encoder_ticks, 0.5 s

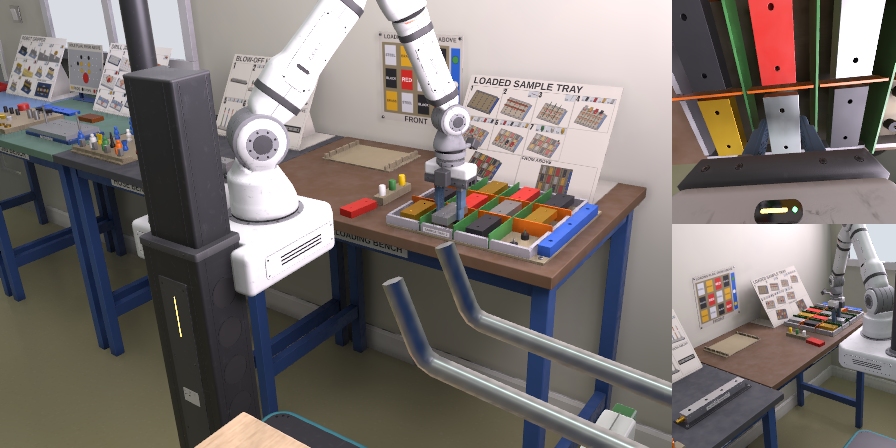R joints 36 34 124 0 22 -34, 409 -255 45, 0 0 -100, -4 -100 0, 42. Torso joints 555. Base. Camera -914 -978 673, 71 58 -40, 61 -79 -6
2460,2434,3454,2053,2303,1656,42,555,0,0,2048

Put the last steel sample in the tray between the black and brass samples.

2460,2457,3451,2053,2282,1656,32,555,0,0,2048
